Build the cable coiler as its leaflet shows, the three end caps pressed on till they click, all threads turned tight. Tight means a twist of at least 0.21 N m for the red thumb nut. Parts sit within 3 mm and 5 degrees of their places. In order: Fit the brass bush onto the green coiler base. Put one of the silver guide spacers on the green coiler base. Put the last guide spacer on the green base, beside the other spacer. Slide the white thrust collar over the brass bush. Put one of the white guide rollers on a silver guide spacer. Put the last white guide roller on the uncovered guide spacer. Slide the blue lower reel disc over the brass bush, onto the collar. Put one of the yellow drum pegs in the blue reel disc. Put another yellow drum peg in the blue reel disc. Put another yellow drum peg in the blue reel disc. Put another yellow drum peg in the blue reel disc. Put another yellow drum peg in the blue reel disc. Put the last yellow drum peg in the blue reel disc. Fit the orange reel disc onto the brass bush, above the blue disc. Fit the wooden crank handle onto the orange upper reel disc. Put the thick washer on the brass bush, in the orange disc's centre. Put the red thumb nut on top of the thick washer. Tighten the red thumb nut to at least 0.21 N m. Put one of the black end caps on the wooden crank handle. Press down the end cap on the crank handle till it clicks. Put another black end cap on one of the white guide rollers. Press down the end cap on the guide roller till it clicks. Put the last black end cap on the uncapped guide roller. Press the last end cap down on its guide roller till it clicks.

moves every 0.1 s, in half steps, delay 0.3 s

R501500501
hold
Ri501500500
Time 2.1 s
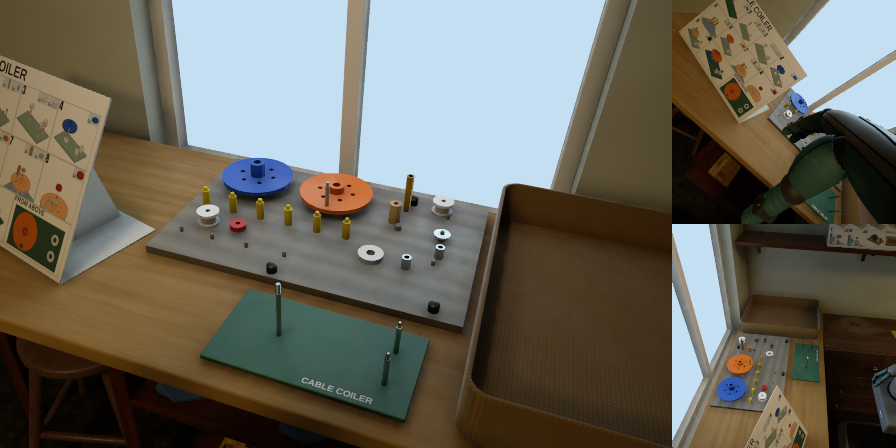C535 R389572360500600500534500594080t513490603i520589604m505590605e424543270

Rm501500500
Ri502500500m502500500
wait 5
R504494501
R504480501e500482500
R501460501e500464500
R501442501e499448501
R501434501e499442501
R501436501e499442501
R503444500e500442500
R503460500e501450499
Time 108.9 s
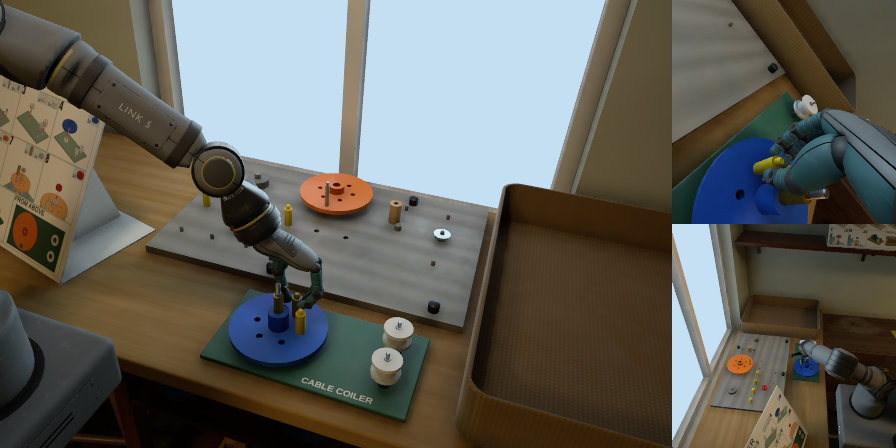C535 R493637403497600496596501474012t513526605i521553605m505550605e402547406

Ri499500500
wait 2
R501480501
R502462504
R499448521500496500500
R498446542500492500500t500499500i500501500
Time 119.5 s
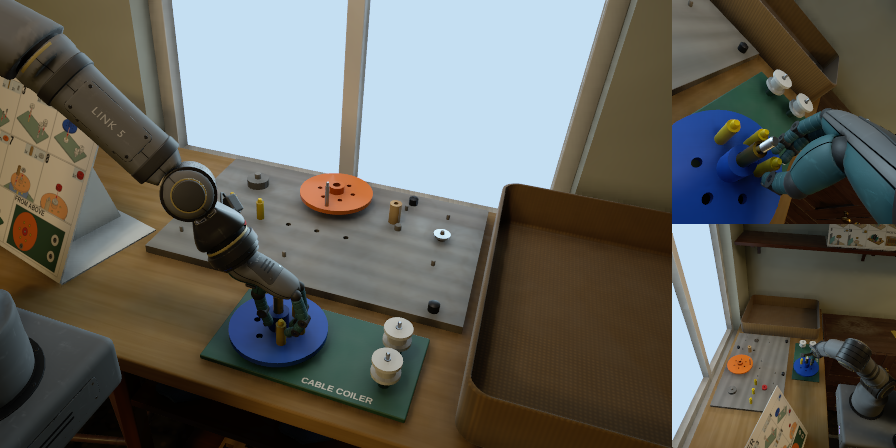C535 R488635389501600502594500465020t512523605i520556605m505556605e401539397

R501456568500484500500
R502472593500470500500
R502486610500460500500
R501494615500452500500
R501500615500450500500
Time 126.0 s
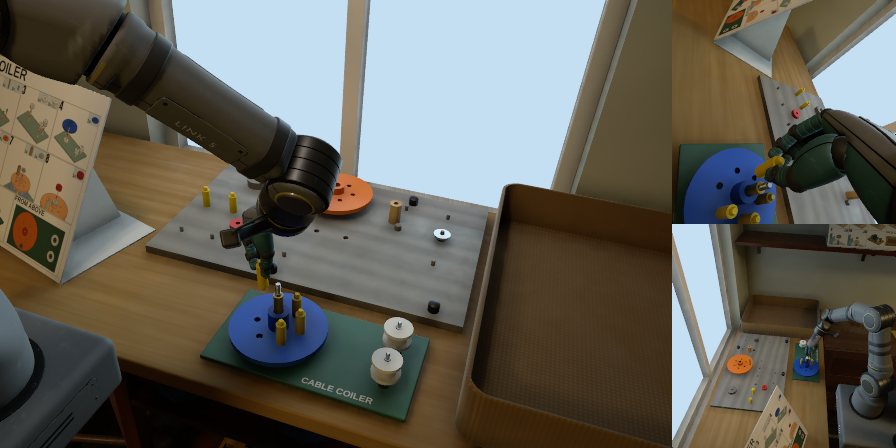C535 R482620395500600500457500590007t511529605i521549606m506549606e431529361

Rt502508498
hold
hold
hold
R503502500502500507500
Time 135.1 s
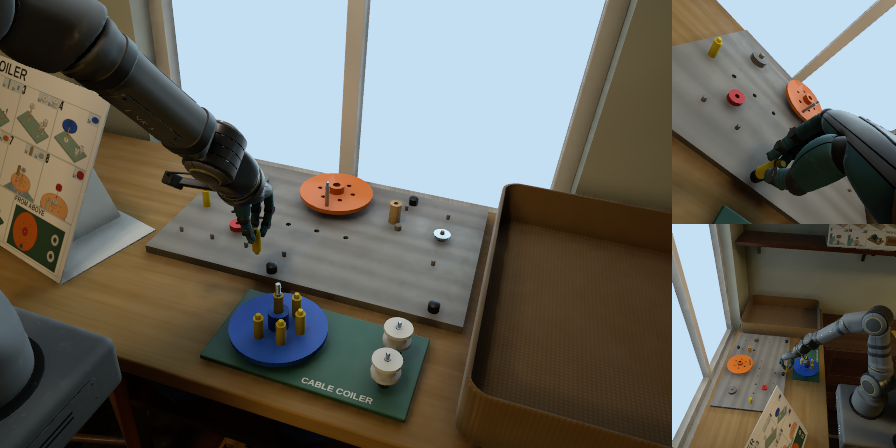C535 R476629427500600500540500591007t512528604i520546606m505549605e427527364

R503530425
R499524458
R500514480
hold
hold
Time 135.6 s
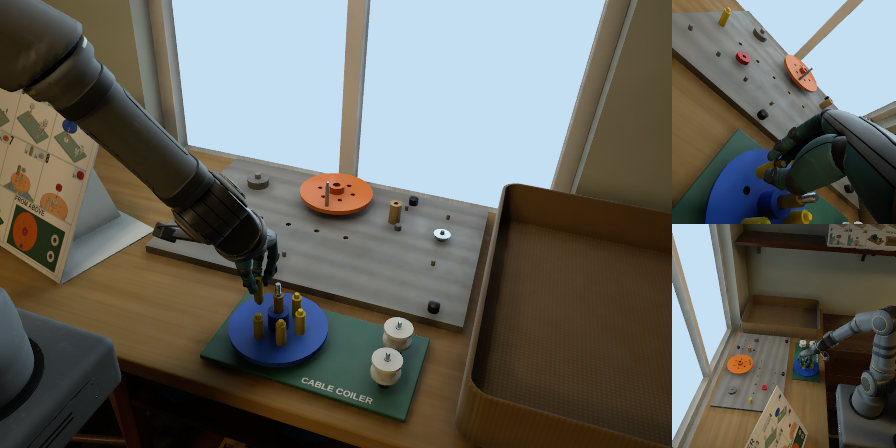C535 R479632403500600501542500591007t512528604i520546606m505549605e424526358

hold
hold
R501504501497502500500
R500506503496502502500
R500508503
R500508503497500503500
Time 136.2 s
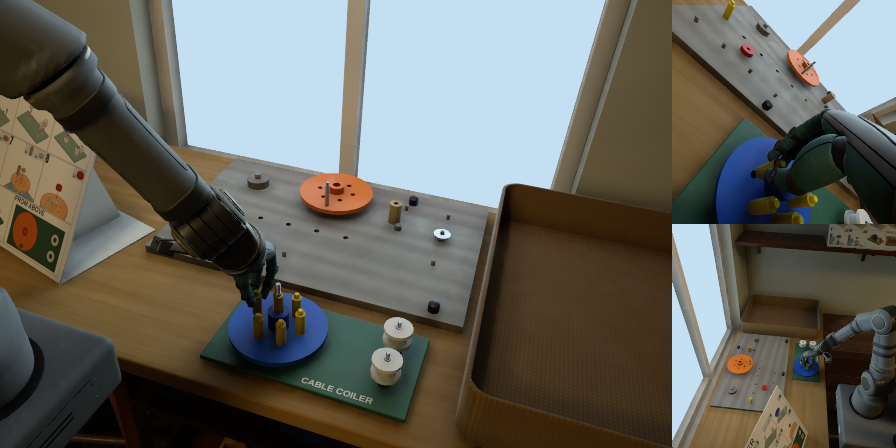C535 R479634400500600500542500591007t512528604i520546606m505549605e425526358

R501510501
R501510501
R501510501
R501510501
R500508500
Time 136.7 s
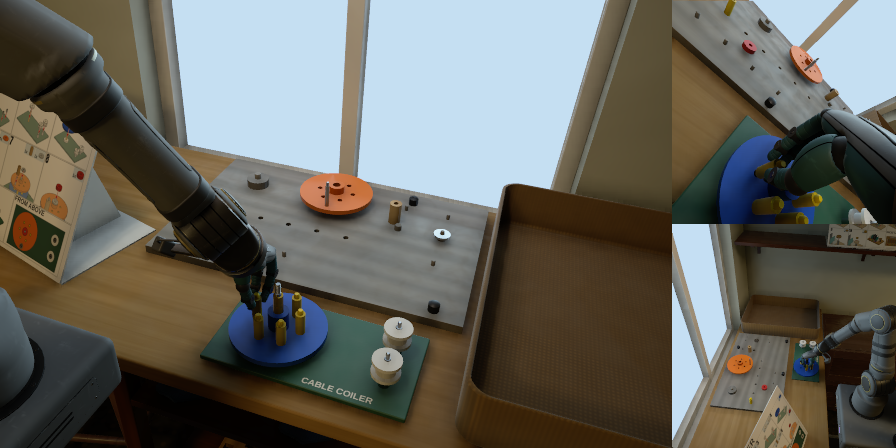C535 R479636400498600498543503590007t512528604i520546606m505549605e426527358

R500508500
hold
hold
hold
hold
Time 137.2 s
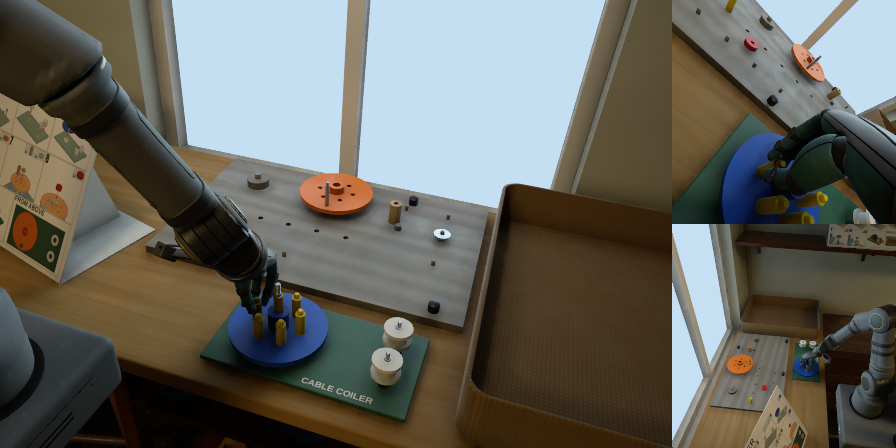C535 R479638400498600498543503590007t512528604i520546606m505549605e428527358

Rt500503499i500498499m500498499
Rt501500500i500500501m500499500
Rt500499500i500501500m500501500
Rt500498500i500502500m500502500
R501500501t500498500i500504500m500503500
Rt500497500i500505499m500503500
Rt500496500i500512500m500505500
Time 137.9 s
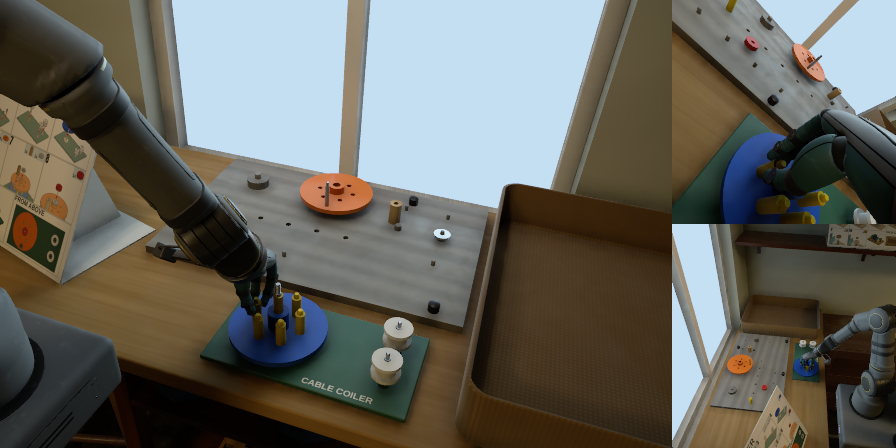C535 R478638400498600498543503590009t512526605i520547607m505549605e428527358

Rt500498500i500511499
Ri500506499
hold
hold
Rt500501500
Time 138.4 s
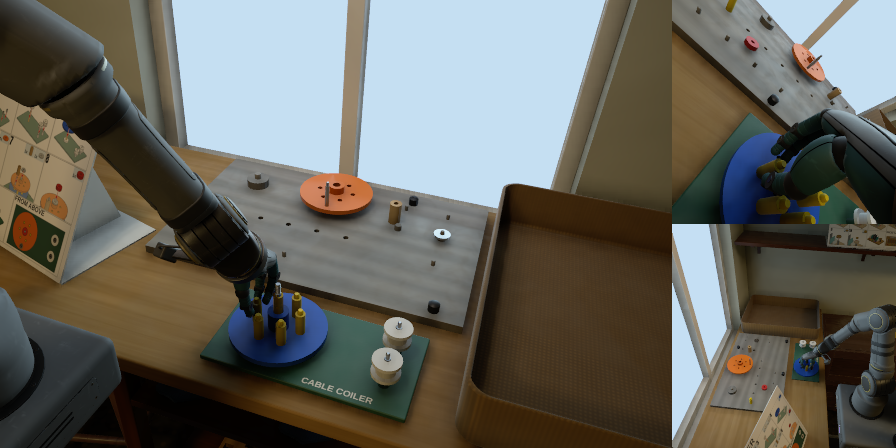C535 R479638400498600498543503590021t512522605i520556606m505555605e428527358

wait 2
R501480501
R500458503
R499440507i501499500
R496436518t500499500i501500500m500501500
R494444550
R491456585500498500500i500501500
R481470618500496500500
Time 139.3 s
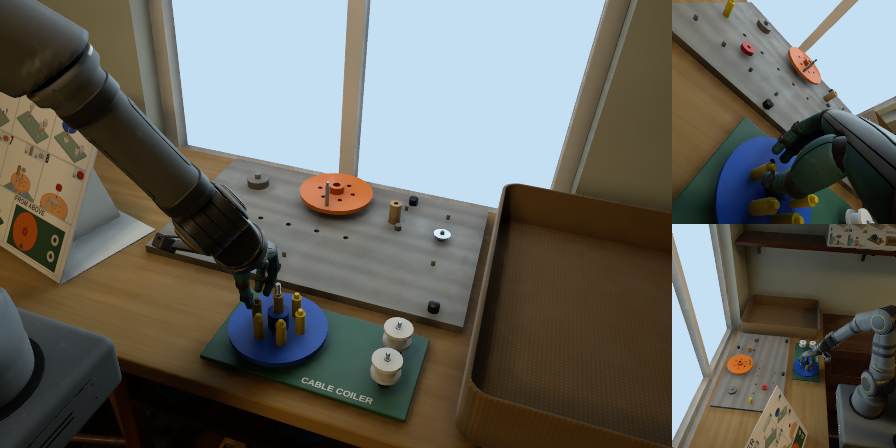C535 R479633401499600498543502590020t512523605i520556605m505556605e424526358

R473482638
R462492647501496499500
R455496648501496499500
R447500648503496500500
R442504647503496500500
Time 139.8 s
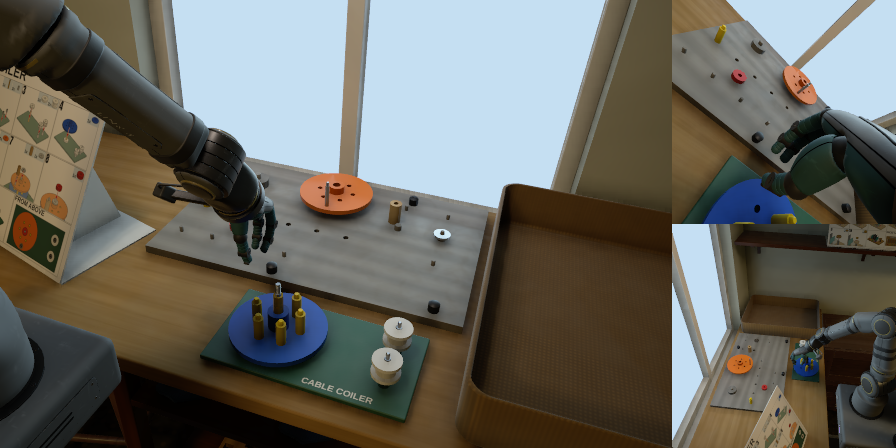C535 R476625416499600498542503591022t512522605i520557605m505556605e420525361

R437508644503496500500
R432512643501496499500
R425518639501494499500
R422522636503494497500
R424528629
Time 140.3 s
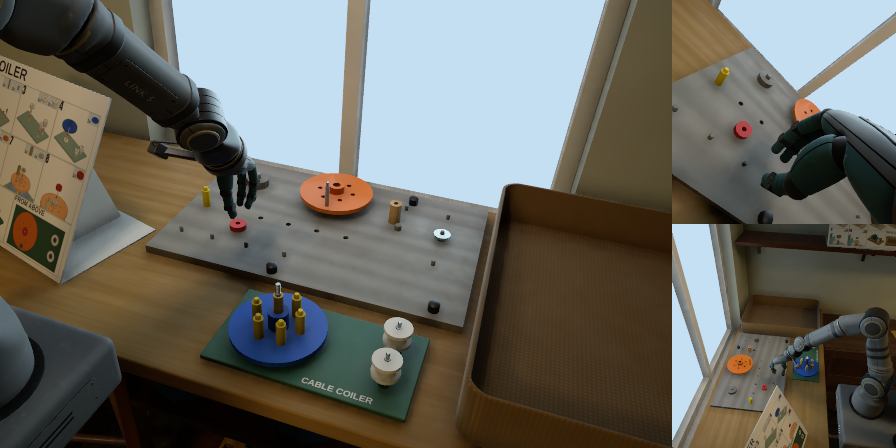C535 R467625444499600498539502592022t512522605i520557605m505556605e424528371

R428534619504496498500
R440538595
R458538567
R475528537
R488516519
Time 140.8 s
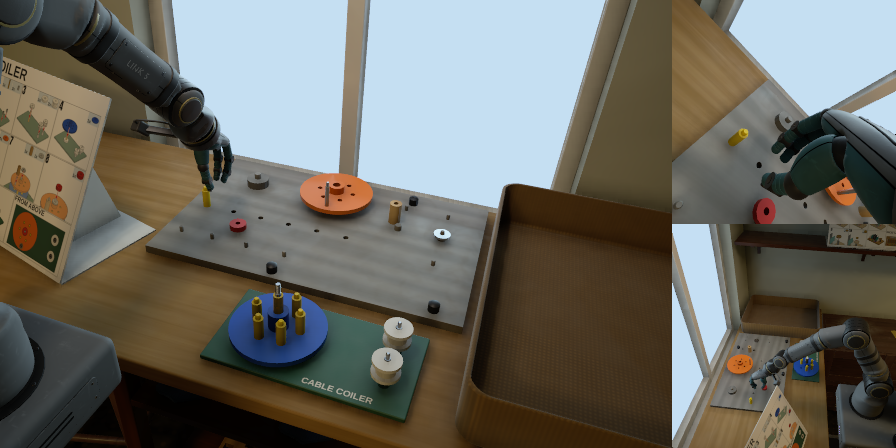C535 R452630471500600499536501593022t512522605i520557605m505556605e420534389

R496506507500500500500
hold
hold
R501500499
hold
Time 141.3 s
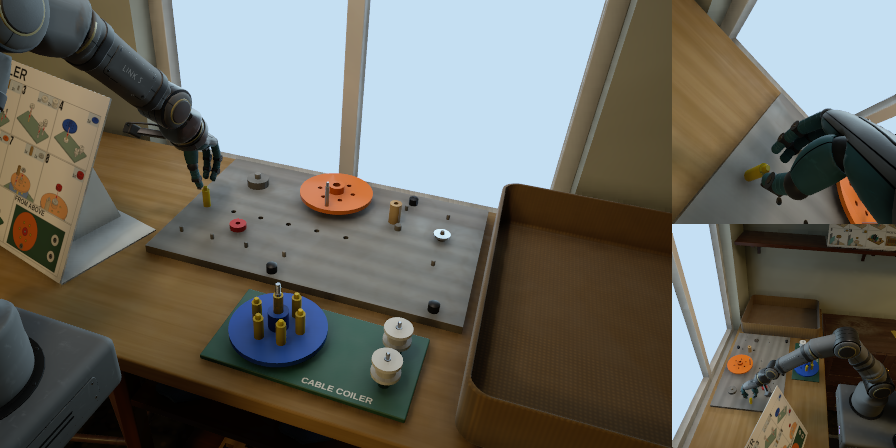C535 R447635479500600500535500594022t512522605i520557605m505556605e417539397

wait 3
R501500499
hold
hold
R501514499
R501528499t501504500i500497500m500497500
R501536499t501506500i500495500m500495500
R501532501i500494500m500495500
Rt500505500i500494500m500495500
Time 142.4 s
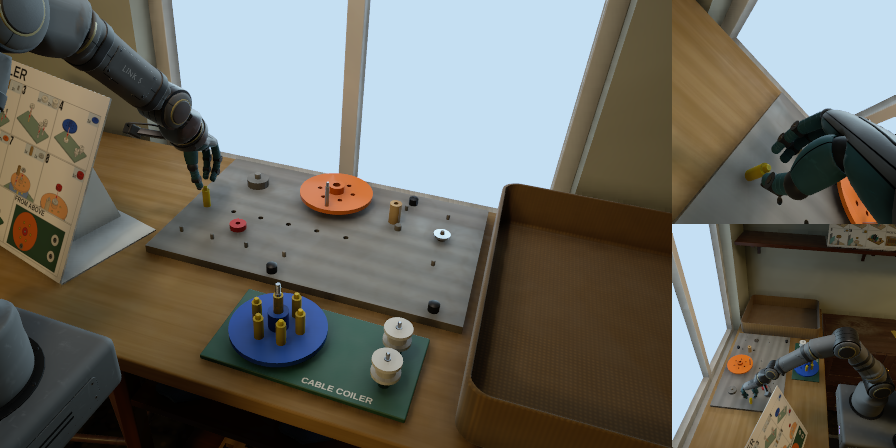C535 R447635479500600500535500594022t512522605i520557605m505556605e417539397

R501510499t500505500i500494500m500495500
R501504499t500505500i500494500m500495500
Rt500503499i499498499m500499499
Rt500507497i499497498m500498498
hold
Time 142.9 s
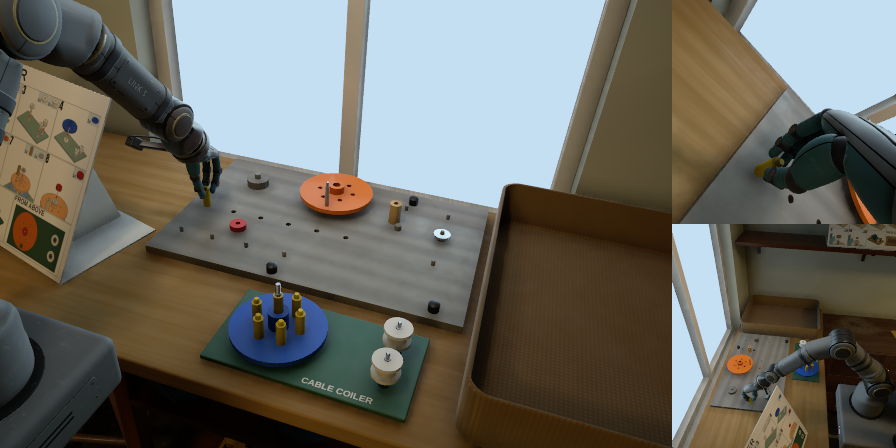C535 R447640479500600500535500594009t513528605i520550606m505550606e419542399

Rm500497499
Rm500497499
hold
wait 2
R500500503
hold
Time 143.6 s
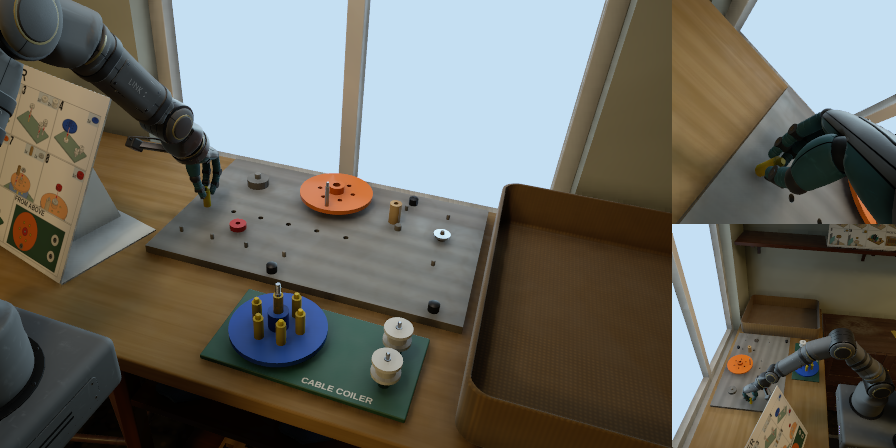C535 R447641479500600500535500594007t513529604i521549605m505550605e419542399

hold
hold
hold
R501482499
R506466494
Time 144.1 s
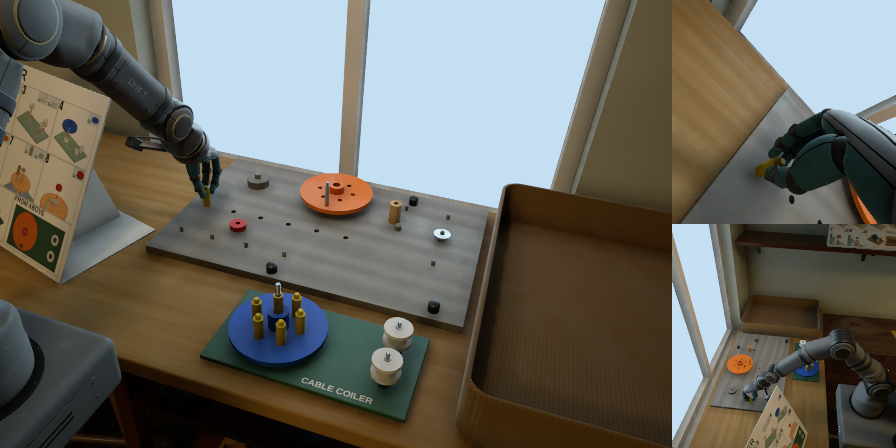C535 R447641479500600500535500594007t513529604i521549605m505550605e419542399

R521450475
R540446450
R563452419500502500500
R578460398500504500500
R587472384500506500500
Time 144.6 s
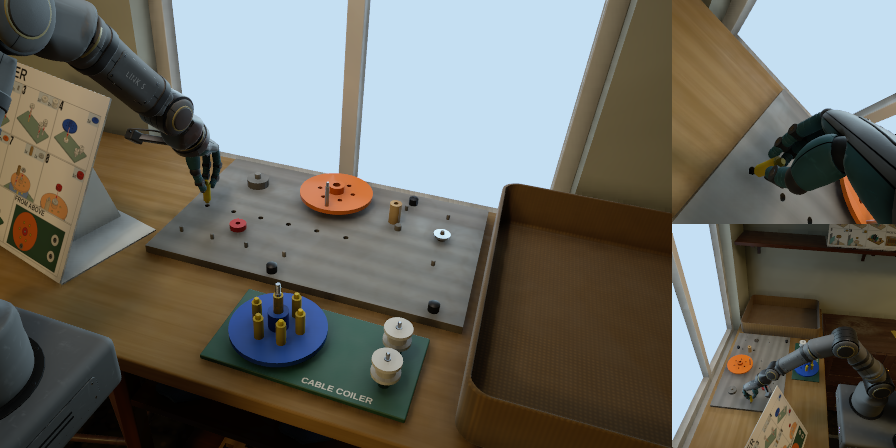C535 R448636478500600500535500594007t513529604i521549605m505550605e418540397

R589480375
R588486371500504500500t502506498i499497499
R585490365500504500500
R582494362500506500500
R576498360
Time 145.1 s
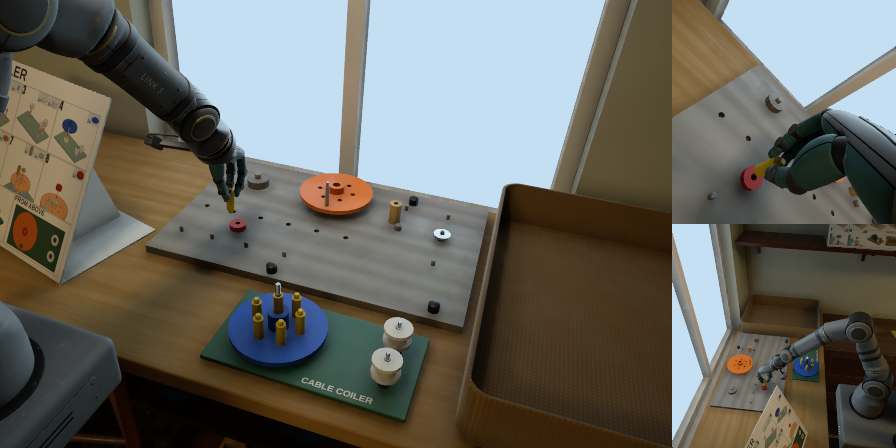C535 R463629457500600500537500593007t513529604i521549605m505550605e427532381

R569502356499506501500
R560506353499506501500
R552512353
R542518360500504500500e498504415
R531524386500504500500e504510429
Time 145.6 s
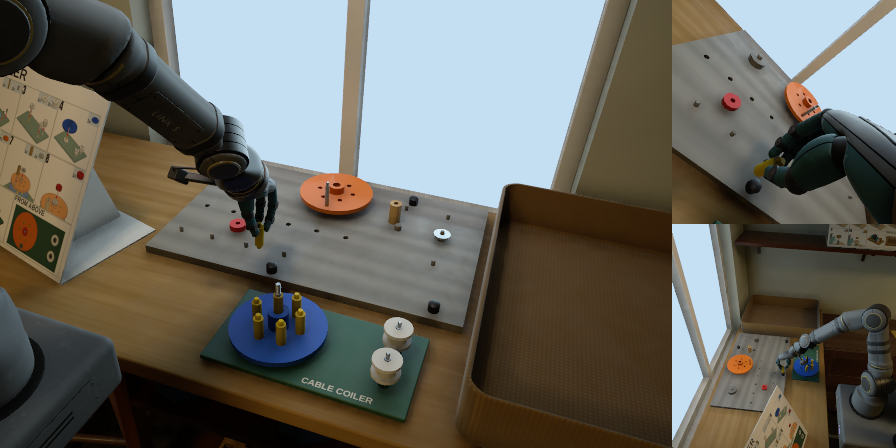C535 R478629431500600500540500592007t514529604i520549605m505550605e434530361

R521528417e507512446
R512522450
Rt500506499
hold
hold
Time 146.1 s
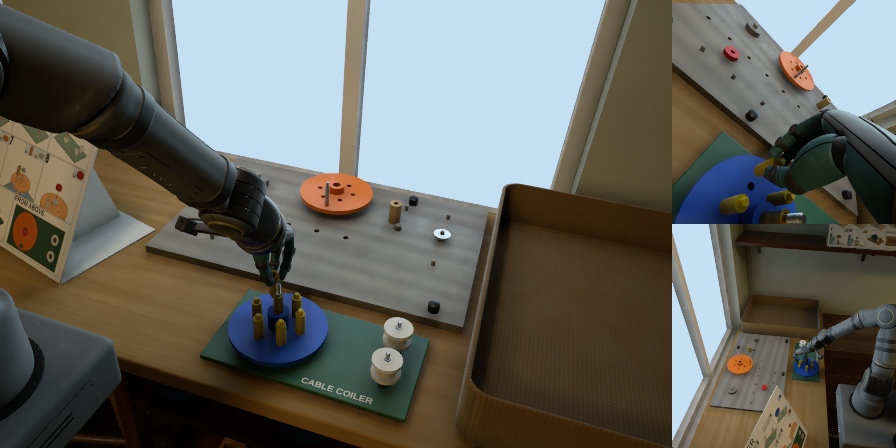C535 R484633408500600500543500590007t514529604i520549605m505550605e435531345

hold
hold
R500504500498500496500
R500506500497500494500
R500508500
R501508501
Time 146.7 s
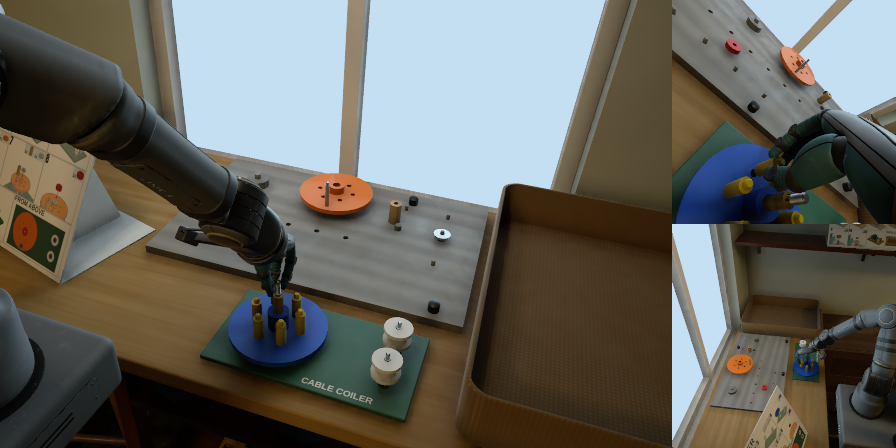C535 R485634405500600500543500590007t513529605i520549605m505550605e436532343

R501510501
R501510501
R501510501
R499510501
R499508501
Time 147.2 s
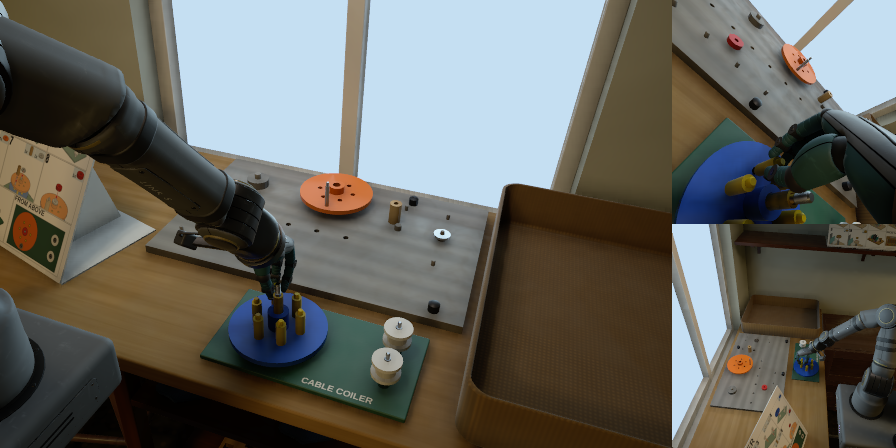C535 R485636405502600498543500590007t513529605i520549605m505550605e436532343

R499508501
hold
hold
R501502501
hold
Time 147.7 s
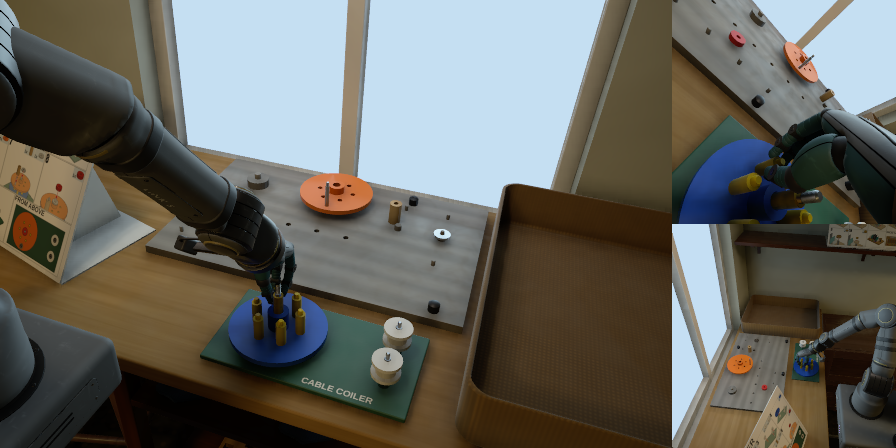C535 R485637405502600498543500590007t513529605i520549605m505550605e438534342

hold
Rt500504498i499498499
Rt500501500i500499500m500499500
Rt500499500i500501500m500501500
Rt500499500i500501500m500502500
Rt500498500i500502500m500503500
Rt500498500i500503500m500503500
Rt500495500i500505500m500505500
Rt500496500m500503500
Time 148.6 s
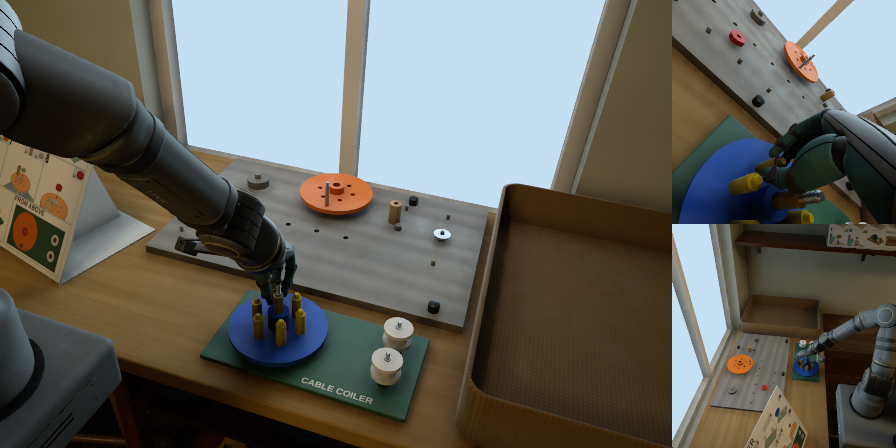C535 R485638405502600498543500590010t513528605i520550605m505551605e439534342

hold
hold
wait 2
R500478500
R501458501
R502440507
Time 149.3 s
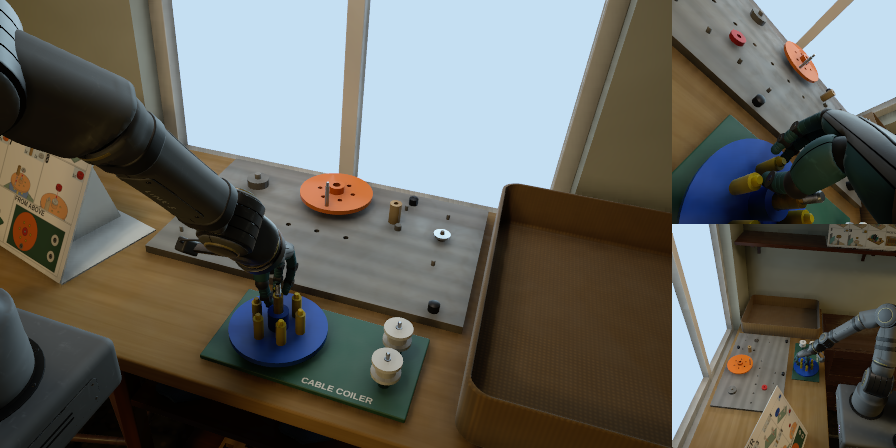C535 R485638405502600498543500590020t513523605i520555605m505555605e439534342

R506436517t500498500i500502500m500503500
R518442545500502500500t500492500i500508500m500508500
R531452574500506500500t500491500i500509500m500509500
R543462605501510501500m500507500
R549470628501514501500
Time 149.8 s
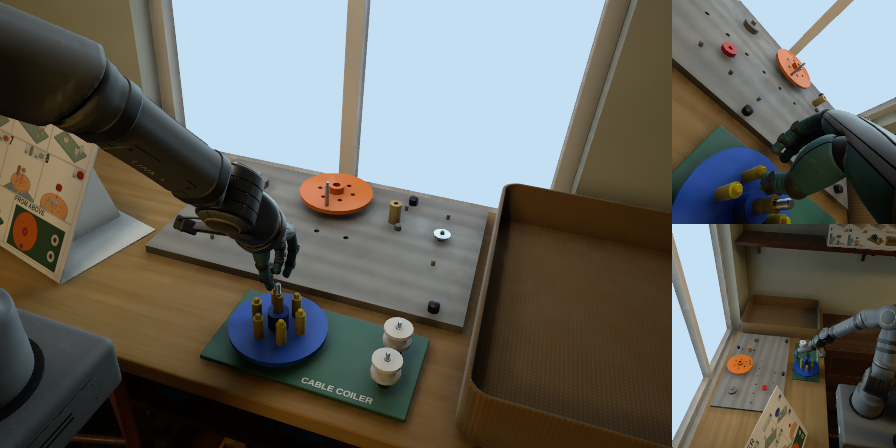C535 R485629406503600498543500590022t513522605i520556605m505557605e432530345

R550478639501516501500
R547484647500518500500
R543488649500520500500
R540492652500520500500
R537496652501522499500
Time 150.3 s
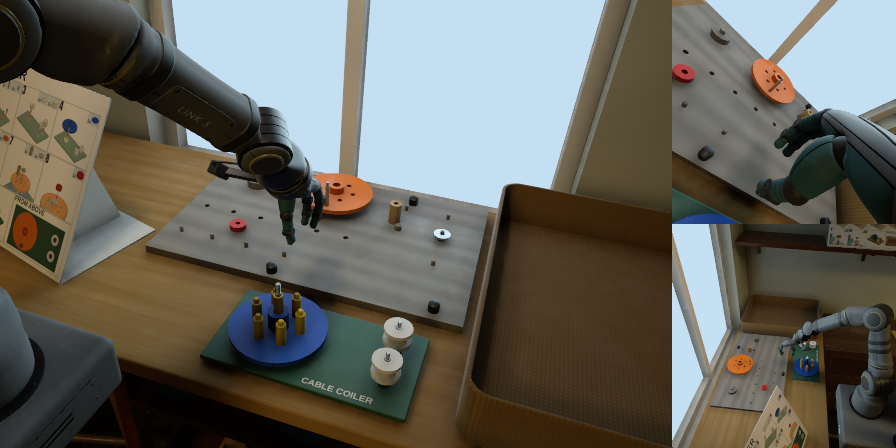C535 R494622427501600499549500587038t513514605i520565605m506565605e435530359

R536498651501522499500
R533504651501522499500
R533508651501522499500
R530516648501520499500
R526522638501520499500
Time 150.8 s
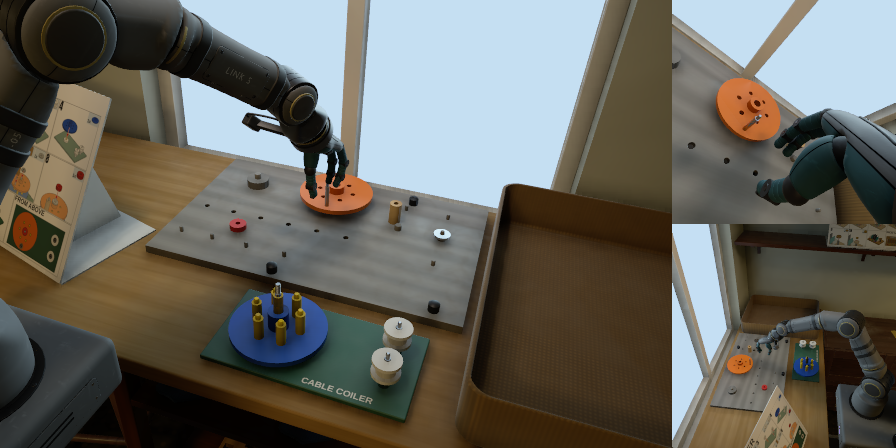C535 R502621457500600499561501579038t513514605i520565605m506565605e439539381

R519530610
R513534579
R508528544501504499500
R506518520
hold
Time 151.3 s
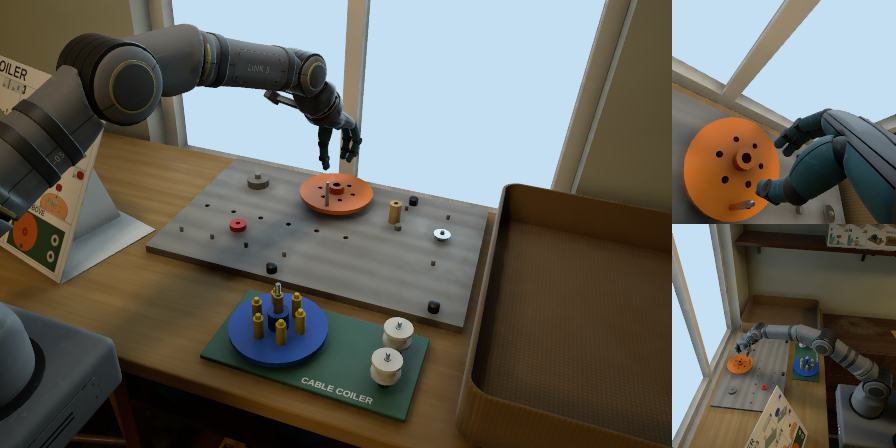C535 R507624483499600499570501571038t513514605i520565605m506565605e441559402

hold
hold
hold
R500514500
R499528501
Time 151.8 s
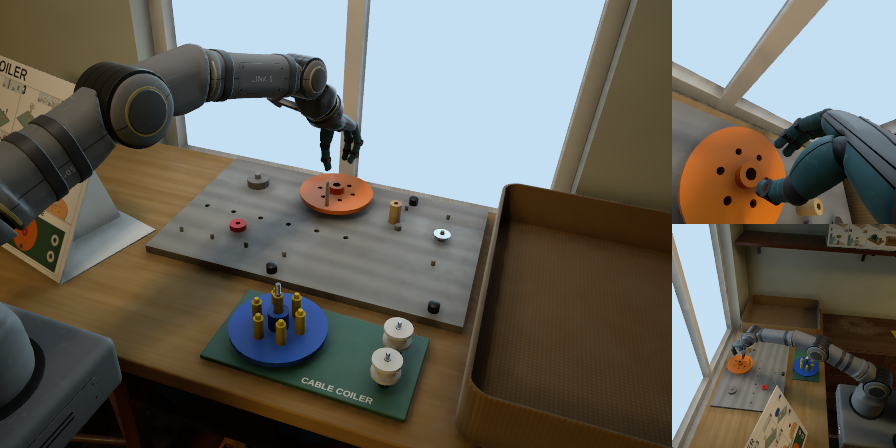C535 R507627487500600500571500570038t513514605i520565605m506565605e443568406

R499542501
R499548501
R500550500
R500550500t500504500i500497500m500497500
R500542500t500506500i500495500m500495500
R500532500t500506500i500495500m500495500
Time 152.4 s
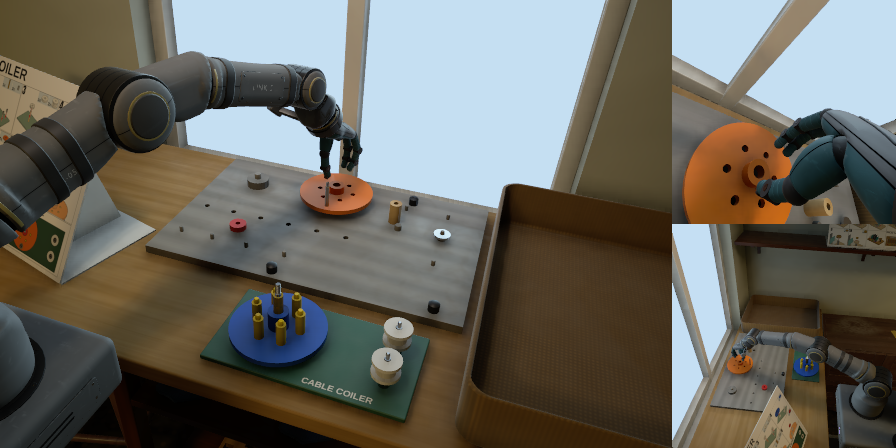C535 R507632487500600500571500570038t513514605i520565605m506565605e443570407

R501520499t500505500i500495500m500495500
Rt500504500i500495500m500495500
Rt500499500i500495500m500495500
Rt500501500i500499500m500499500
Rt500508498i499497499m500498499
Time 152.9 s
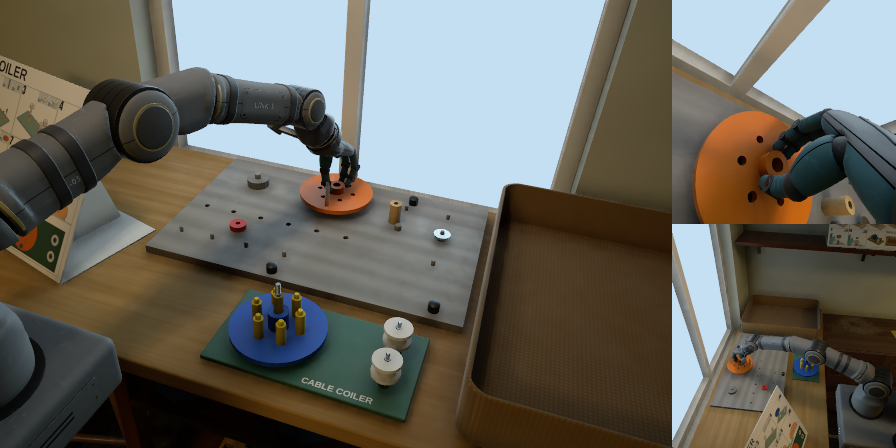C535 R507640487500600500571500570027t513520605i520559605m505560605e443574407

Rt501515496i499495498m500496498
R500500500t501518495i499493498m500494497
hold
R500496500i499492498m499493498
R500482500
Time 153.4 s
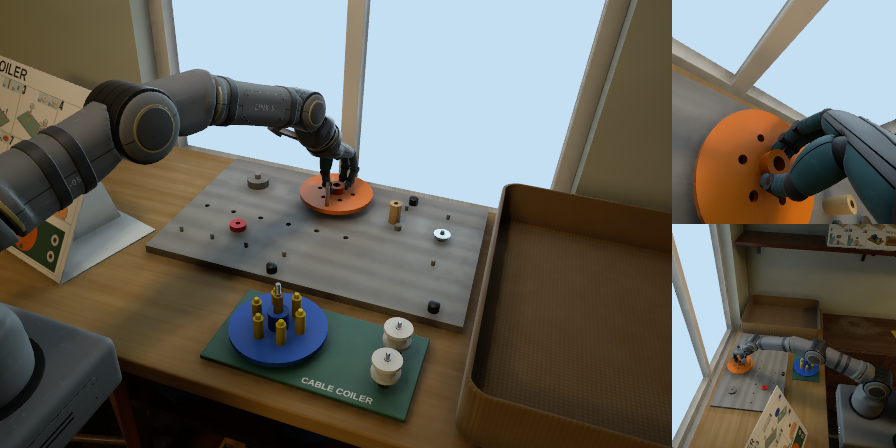C535 R507641487500600500571500570023t513521604i520557605m506557605e444574407

R500466497t502516496
R495450479
R489440454
R483438417
R475440387
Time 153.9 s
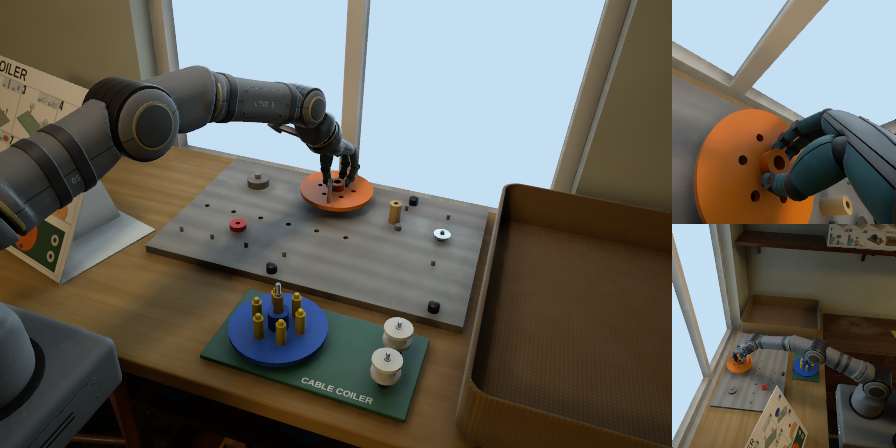C535 R507638487500600500571500570021t512522604i521557605m505556605e443573407

R470448366
R469454356
R467460352
R467464349
R467468349
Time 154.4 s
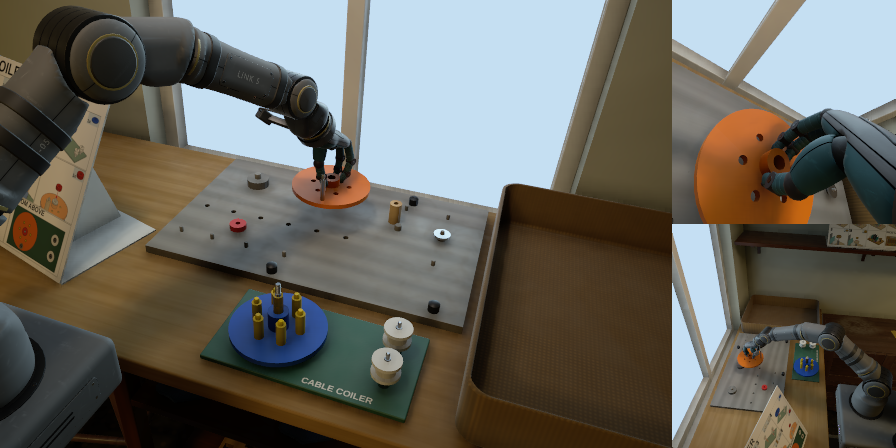C535 R504627469500600501571499570021t512523604i521557605m505556605e439551398

R466472348
R466474348
R466478348
R466482348
R467486349
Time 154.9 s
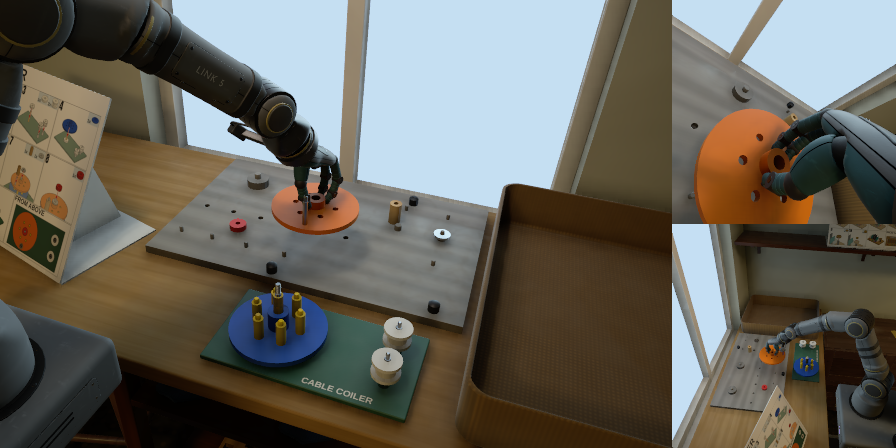C535 R497621440500600501571499570021t512523604i521557605m505556605e432533378

R466492354t503515496i498491498
R466498362
R471508386
R478516416
R489516451
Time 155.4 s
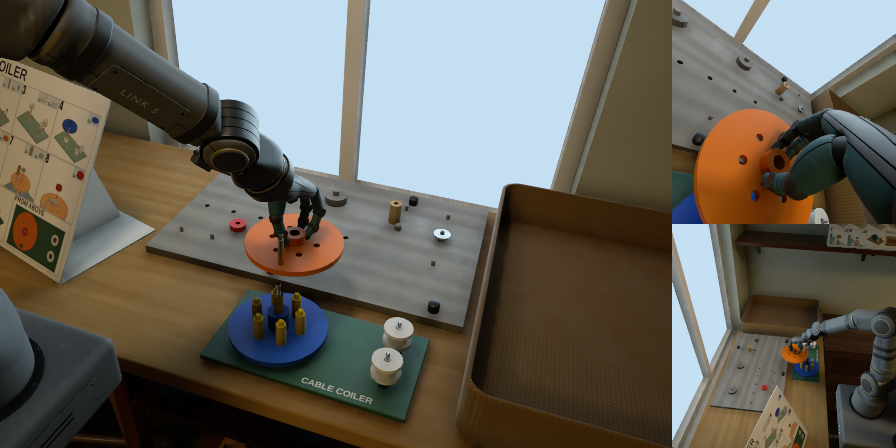C535 R490618411500600500571500570021t513523604i520557605m505556605e420525361

R495510476
R500504492500502500500
hold
hold
hold
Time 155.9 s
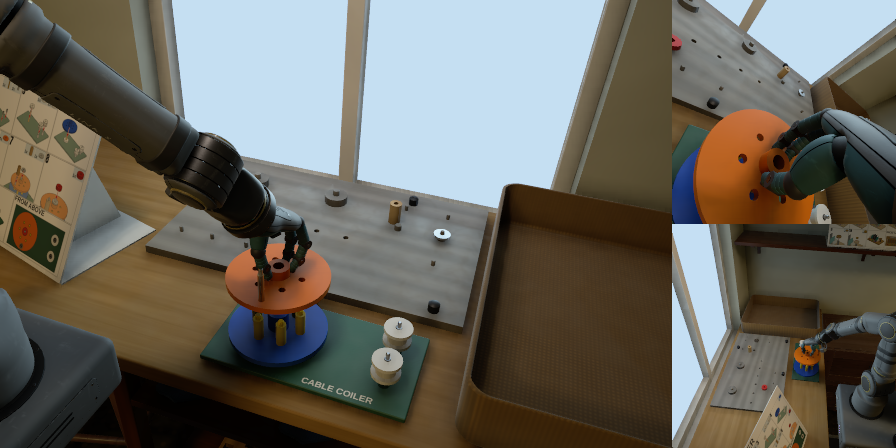C535 R487620398500600500571500570021t513523604i520557605m504556605e413524358

R500504497t501515495i498490497m501494498
R500510497501502501500
R500518497503502500500
R500526500501500501500
R503528503493500507500
R506524506488500513500
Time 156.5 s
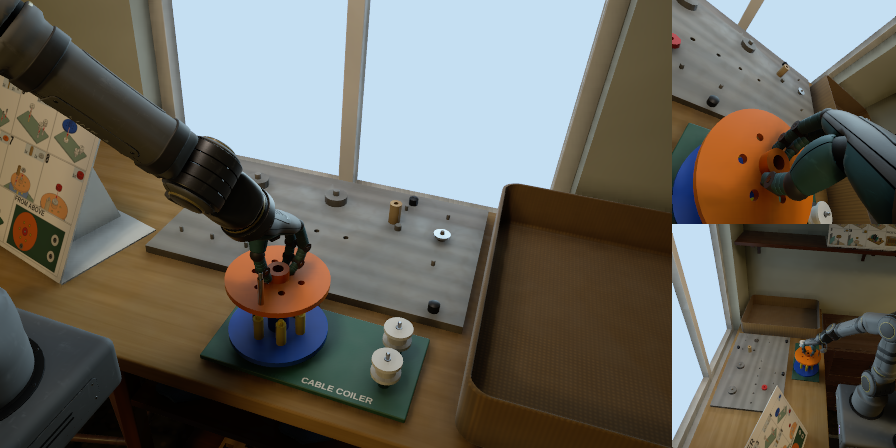C535 R487621397500600500572500569021t513522604i520557605m505556605e413524358

R509518505486500514500
R507512504
R504508501493500504500
R501506501
R500504500
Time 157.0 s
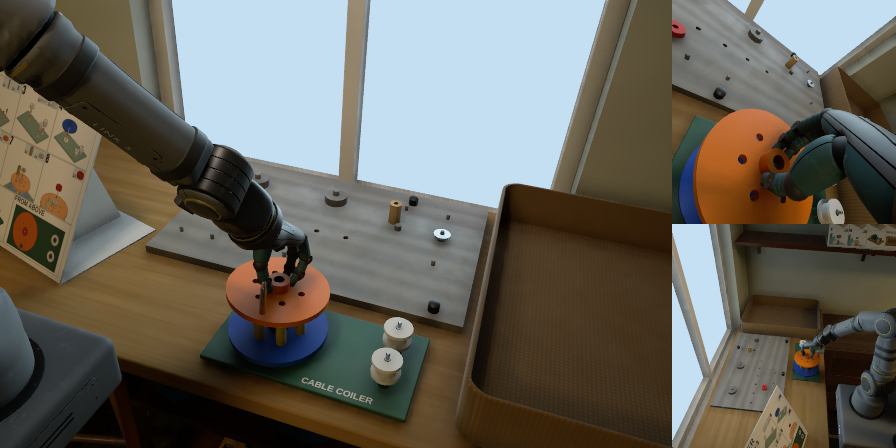C535 R487626398494600495572508569021t513522604i520557605m505556605e418525358

R499502499
R497502497
R494502497
R496504499506500497500
R497502500510500493500
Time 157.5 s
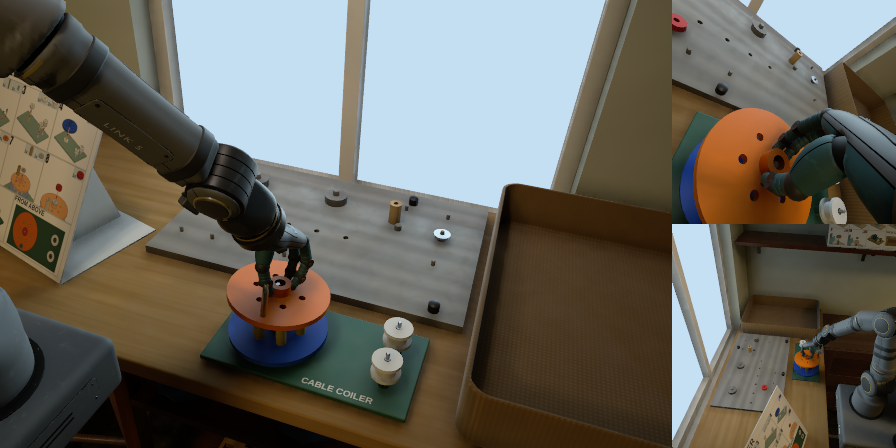C535 R487627397493600493572510569021t513522604i520557605m505556605e420525359

R497502500513500490500
R499502499512500487500
hold
R501502499
hold
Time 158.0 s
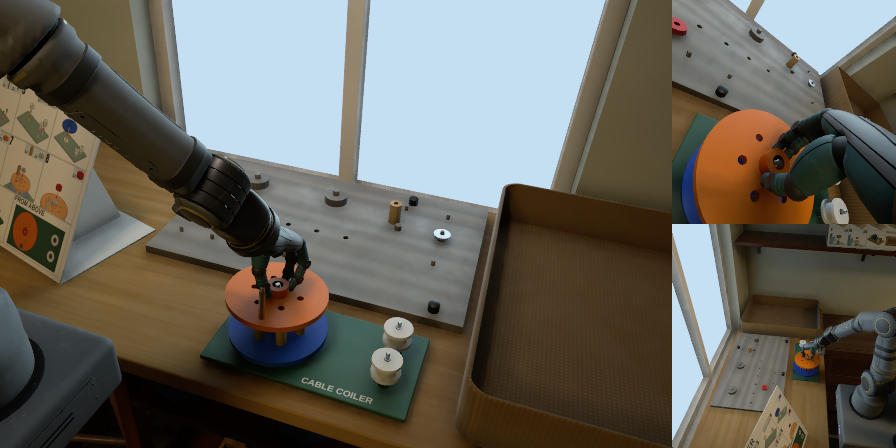C535 R487628397496600498572504569022t513522604i520557605m505556605e419525358

hold
hold
Rt500515496i499491498
hold
R501506501
